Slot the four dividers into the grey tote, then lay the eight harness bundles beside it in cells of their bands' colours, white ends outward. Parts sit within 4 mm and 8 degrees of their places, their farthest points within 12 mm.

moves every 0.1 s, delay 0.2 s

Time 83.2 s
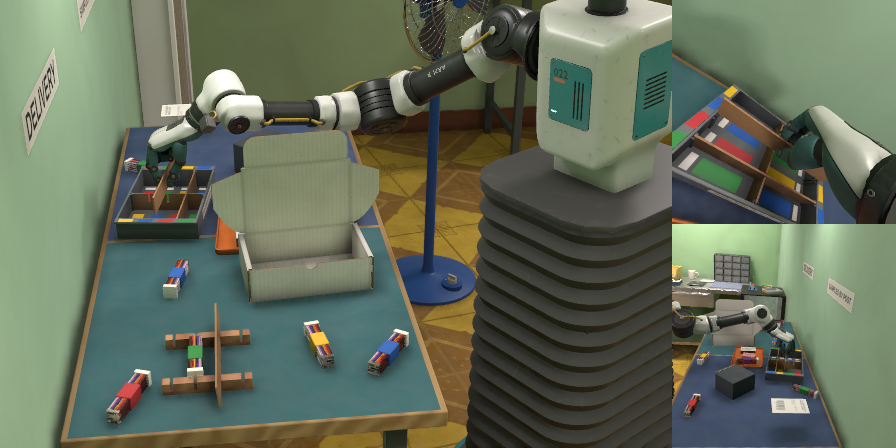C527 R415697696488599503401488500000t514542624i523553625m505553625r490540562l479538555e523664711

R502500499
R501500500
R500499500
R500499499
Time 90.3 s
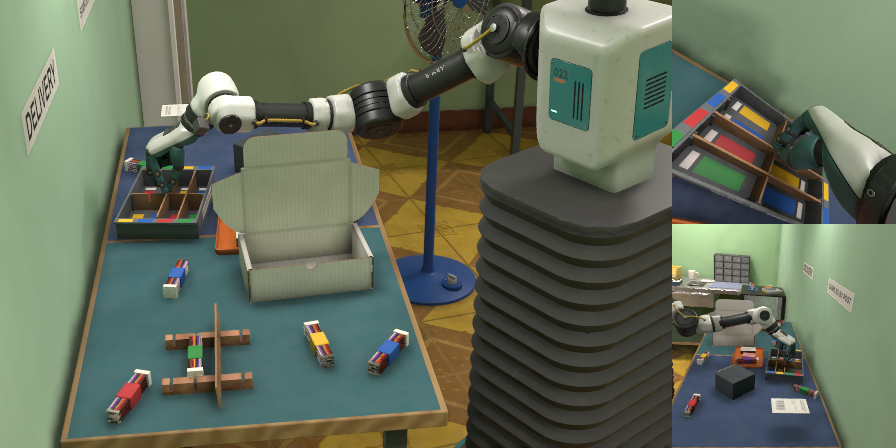C527 R414700696494600501400494503000t515542624i524549625m507550625r490542557l478541551e521664707

hold
Rt501510496i498495498m499495497
R501502500
R501498501
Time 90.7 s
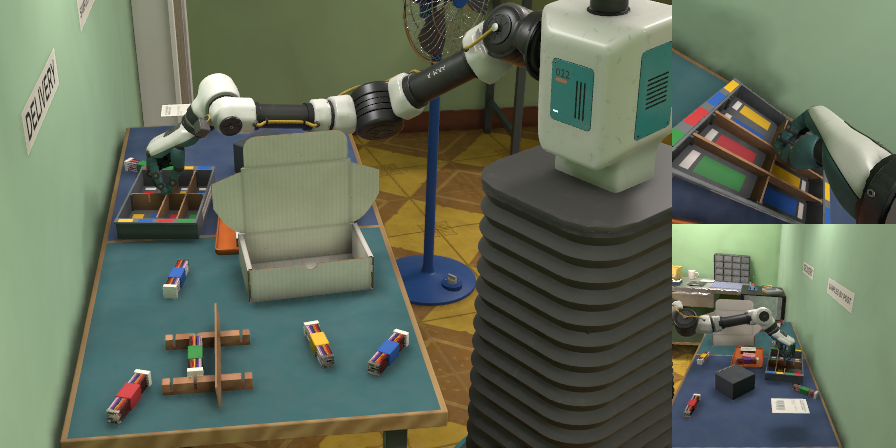C527 R415701696494600501400494503000t515543624i524550625m507550625r490543556l478542551e521664706

R501496508i499492498m499494498
R502497514i499494498m500495498
R503499513
R503501505i498496498
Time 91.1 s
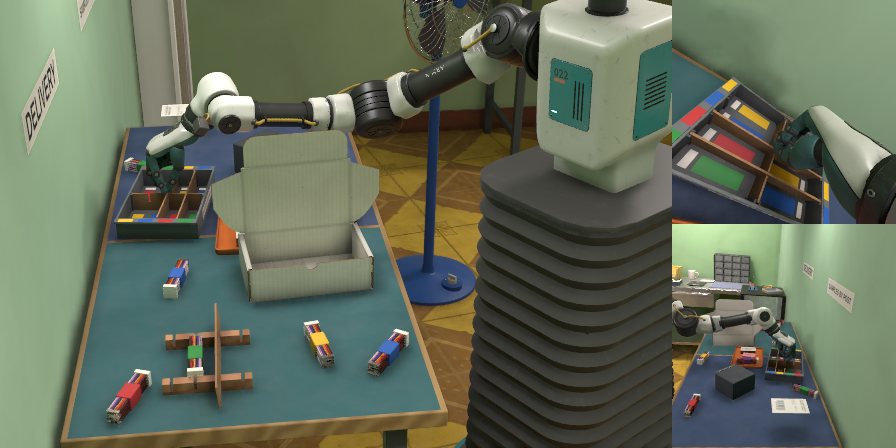C527 R414700698495600501400495503000t515543624i524549625m506550625r490543556l478542551e521664707

R502503500
R502505500
R502505500
hold
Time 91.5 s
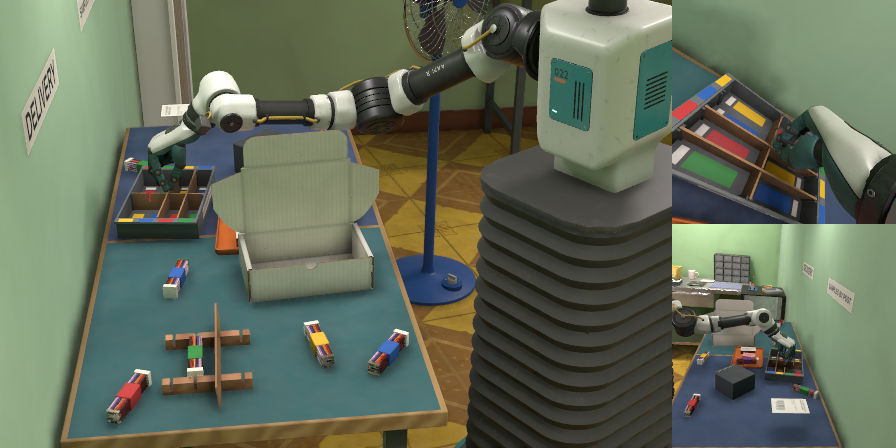C527 R415701700494600501400494503000t515543624i524549625m507550625r490543556l478542551e522663710

hold
R502507500
R502509500
R502510500
R502512500
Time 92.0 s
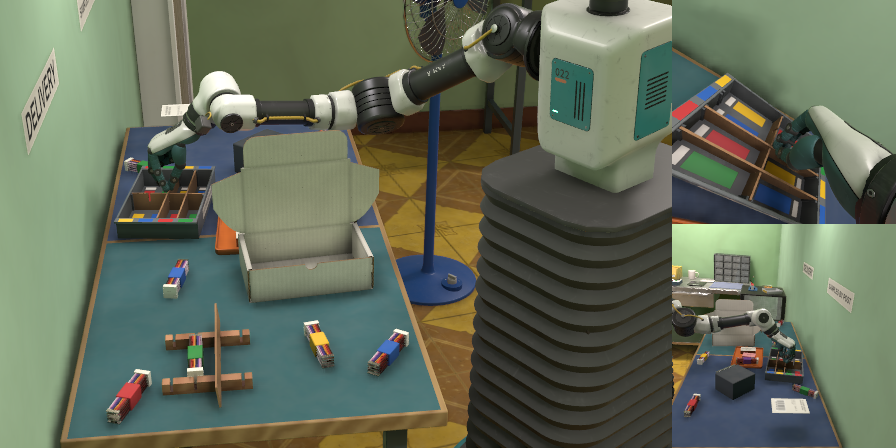C527 R414701700493600500400493503000t515543624i524549625m507550625r490543556l478542551e522663710

hold
R503512500
hold
hold
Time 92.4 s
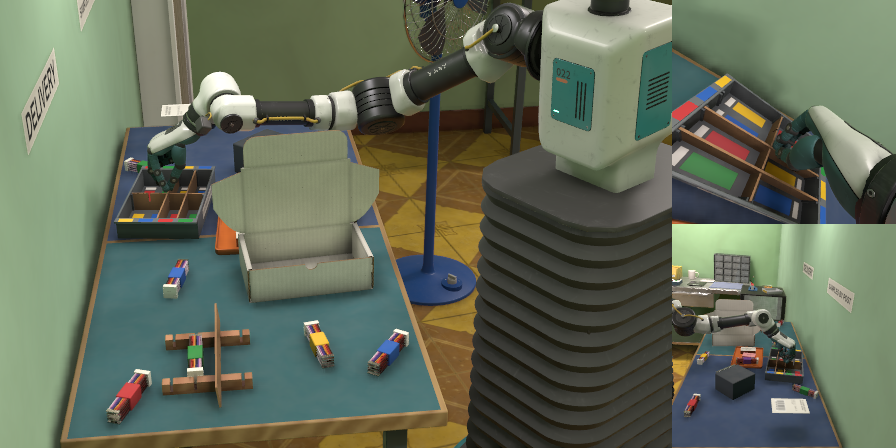C527 R414701700492600500400492503000t515542624i523548625m507550625r490543556l478542551e522663709

R503506500t501509497i499498499m499497498
R503498499t501501499i500504500m500503499r500499504l500499501
R501484494500500498500t500492500i500509500m500510500l501498506
R498468487499500498500t500489501i501512501m500512500r500498508l500498505
R495453476498500498500i500510501m500509501
R495450468497500497500t500494501r500499505l500500502
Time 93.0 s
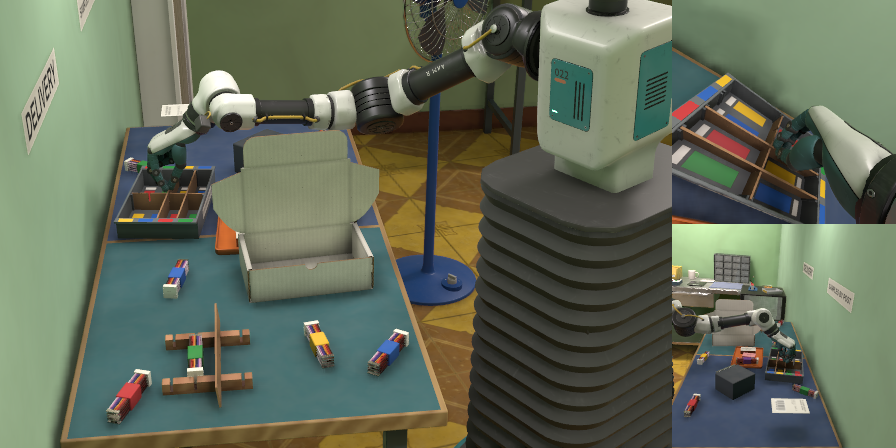C527 R415701700494600500400494504000t515542623i524551625m507552625r490542558l478541552e521663710

R493451463496500497500
R491452461495501497500l501500502
R489453461495501496500
R490453461495501496500l500500502
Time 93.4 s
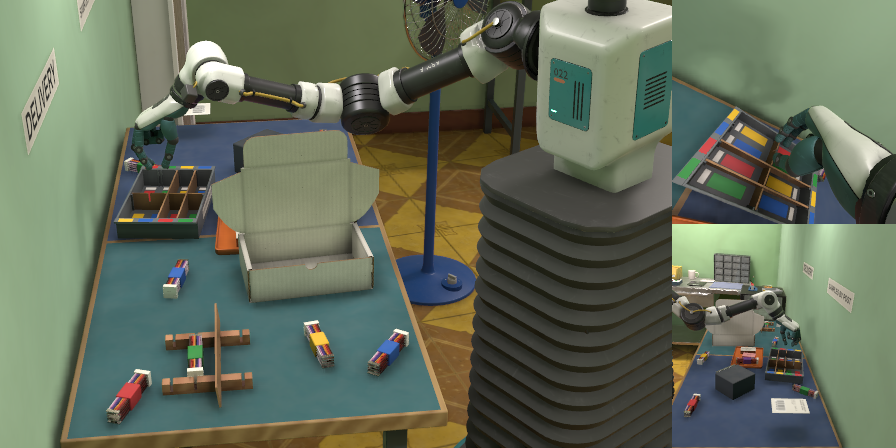C527 R412684690498600497400498504015t515532625i524562626m507562625r490540565l478539557e514658699

R493455458495500496500
R497458455496498496500l500500501
R502462451497497496500
R506466449498496497500
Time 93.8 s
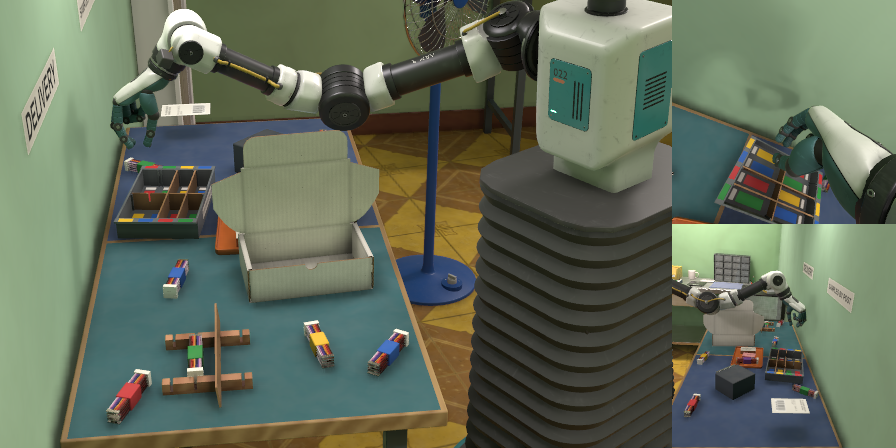C527 R408666674503599489400504505016t515531625i524562626m507562625r490540566l479539559e504647680

R511469447500495497500
R514472447501494497500
R517477445502494497500
R519483443502494498500
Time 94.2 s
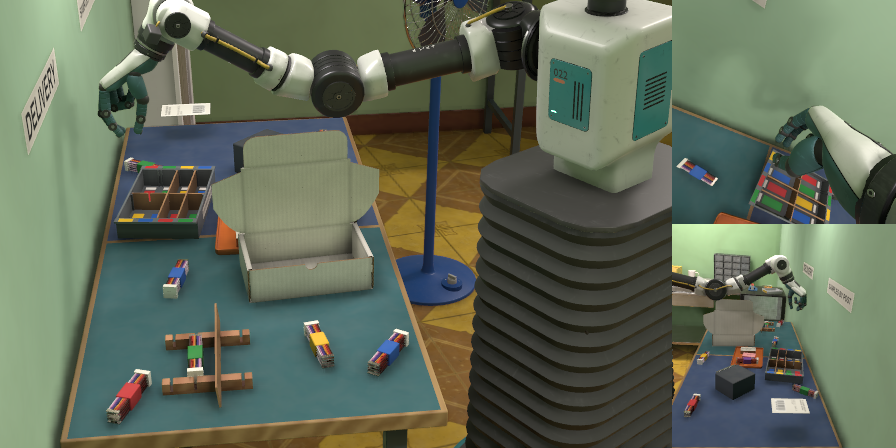C527 R409651652510599486400510499016t515531625i524562626m507562625r490540566l478539560e501635664

R522490443503494499500
R525497444503494499500
R527505444503495500500
R527512446503496501500
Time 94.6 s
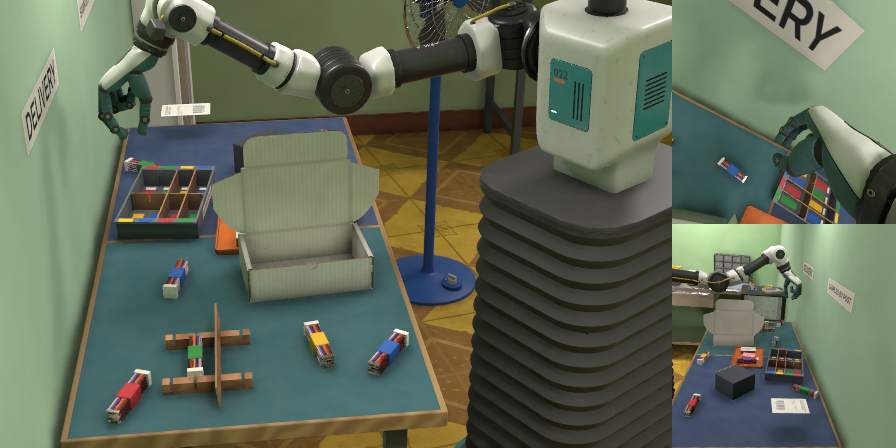C527 R415644629514599490401513491016t515531625i524562626m507562625r490540566l478539560e503629649

R528518448503496501500
R528520450503497502500
R529524452502498503500
R528529454501499503500
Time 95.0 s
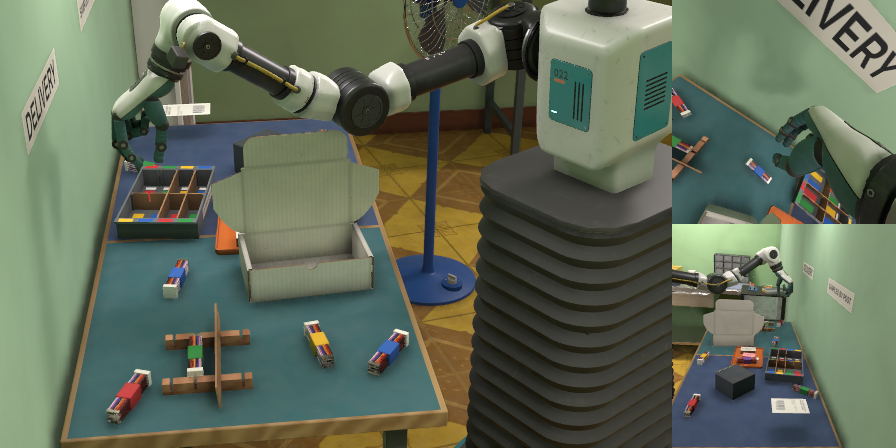C527 R426648608513599495402513486016t515531625i524562626m507562625r490540566l478539560e510635636

R527534458501500504500
R526538461501501506500
R526542464500501506500
R525544465500502507500
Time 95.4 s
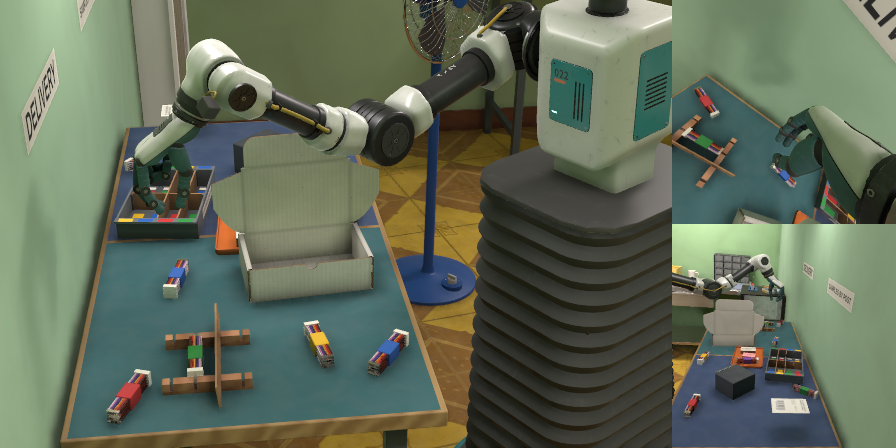C527 R436660589509600498402509484016t515531625i524562626m507562625r490540566l478539560e520645626

R524544466500502507500
R524545465500502507500
R524543466500502507500
R523541467501502507500
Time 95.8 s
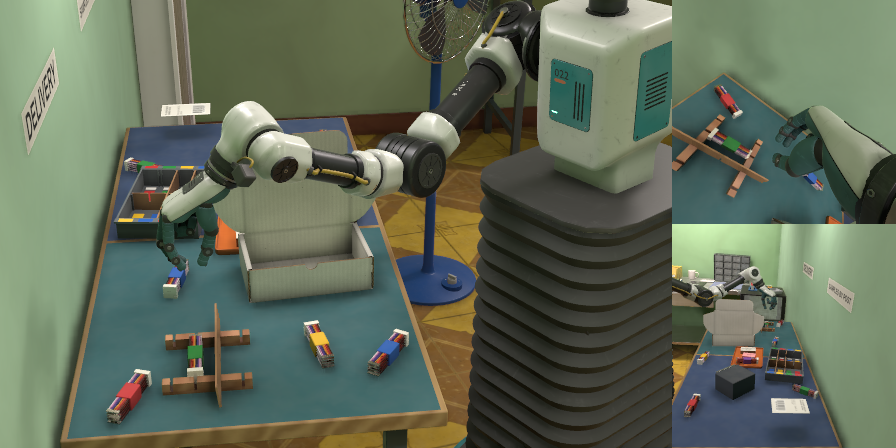C527 R445678575500600499401500487016t515531625i524562626m507562625r490540566l478539560e533657620

R519532473500501506500
R513522481500500504500
R507511491
hold
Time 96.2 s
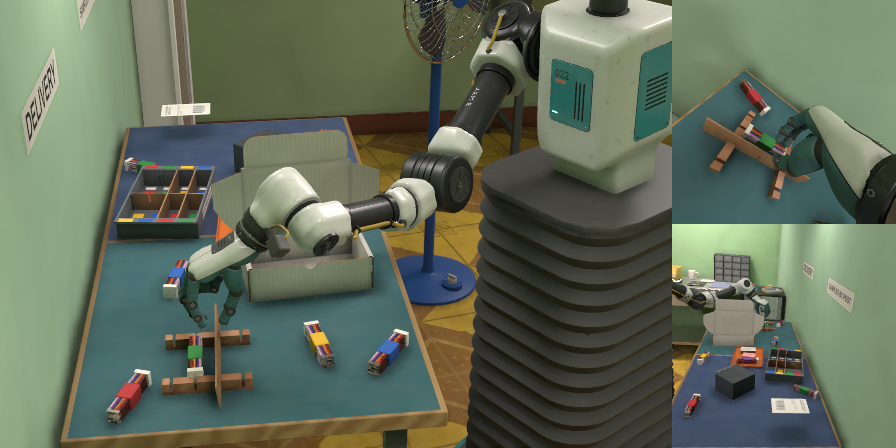C527 R453695562491600499401491489016t515531625i524562626m507562625r490540566l478539560e543662616

hold
hold
hold
hold
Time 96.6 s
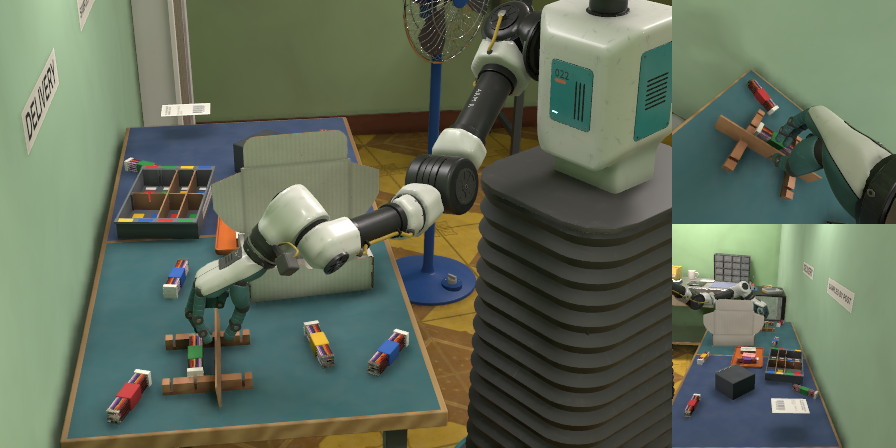C527 R455698559489599499401489489016t515531625i524562626m507562625r490540566l478539560e544662615

hold
R501498501
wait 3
R500502502500501500500
R499506504
R499510504
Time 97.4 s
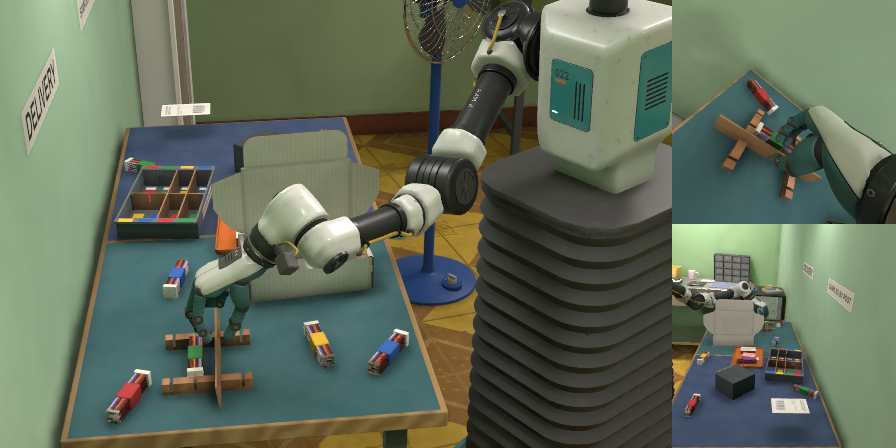C527 R454698560489599499401489489016t515531625i524562626m507562625r490540566l478539560e544663615

R500513502
R501514501
R502514500
R502511500
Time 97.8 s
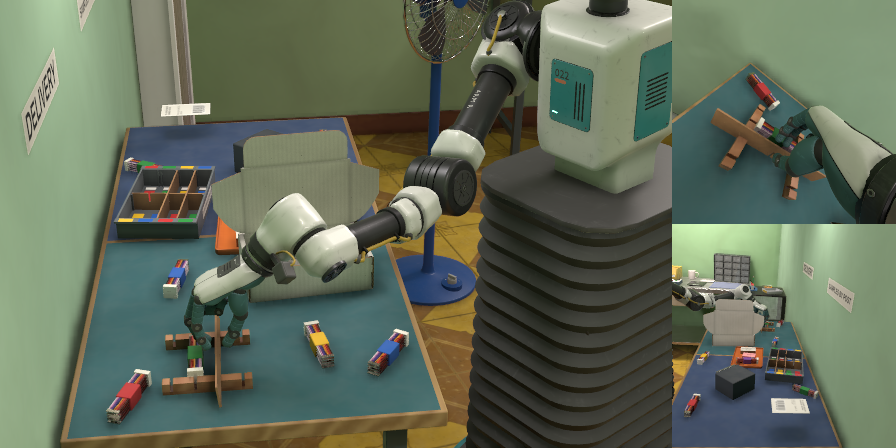C527 R454703561490599499401490490016t515531625i524562626m507562625r490540566l478539560e544664616

R502508500
hold
Rm500504502
R501504500500500499500m500505502
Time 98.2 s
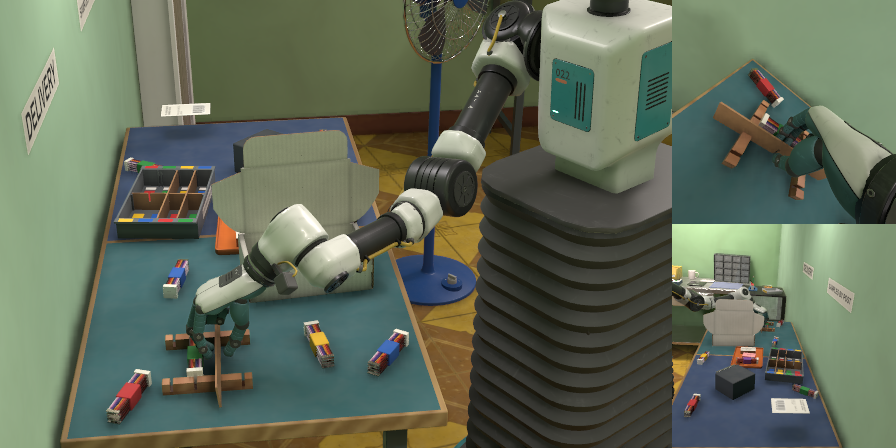C527 R454706561489599499401489490015t515531625i523562626m506559624r490540566l478539560e544664617

hold
Rm500506503
R501503501t500506500i500495500m500499502
Rm500498502
Rt500506500i500494500m500497501
Rt500506500i500494500m500497501
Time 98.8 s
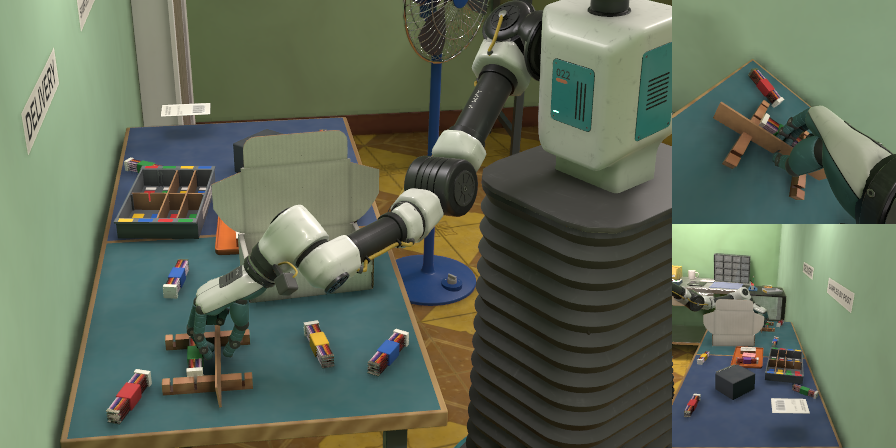C527 R454707561489599499401489490010t515534625i524560626m506557624r490540566l478539560e544664617

Rt500506500i500494500m500497501
Rt500501500m500496501
Rt501510496i499496498m500497498r500500499
Rt502523490i497491495m499492494r500500497l500500498
